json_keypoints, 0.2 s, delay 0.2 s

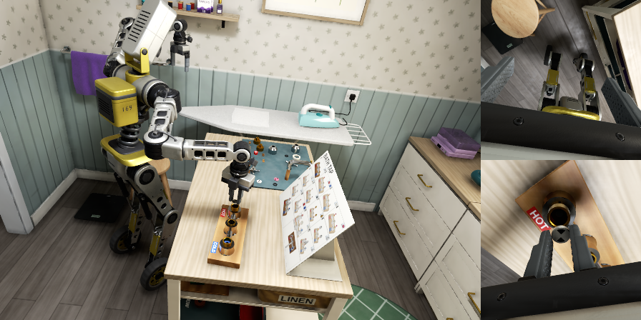R 34 -654 116, 0 0 -100, 29 -96 0, 22. L 378 143 358, 0 0 -100, 0 -100 0, 110. Base. Camera -656 -1219 852, 65 54 -53, 68 -72 11
{"right": {"points": [34.1, -653.7, 235.8, 27.6, -633.6, 115.8, 39.6, -673.9, 115.8]}, "left": {"points": [378.2, 142.7, 477.8, 378.3, 77.6, 357.9, 378.2, 207.6, 357.8]}, "base": [0.0, 0.0, 0.000]}

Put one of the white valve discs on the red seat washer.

{"right": {"points": [41.0, -650.7, 223.8, 35.0, -631.9, 103.8, 46.2, -669.5, 103.8]}}
